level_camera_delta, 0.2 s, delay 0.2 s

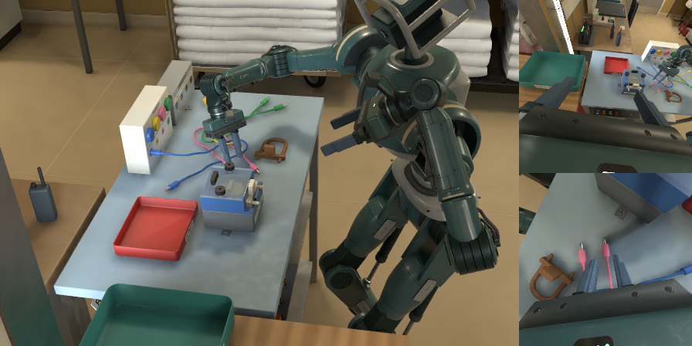R -121 1123 1598, 21 93 -29, -81 0 -59, 28. L 117 787 1177, -85 51 15, 24 12 96, 110. Base. Camera 1189, -2 60 80, 100 4 0

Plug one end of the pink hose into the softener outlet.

R508542487505506503500 L500500500 B500500500
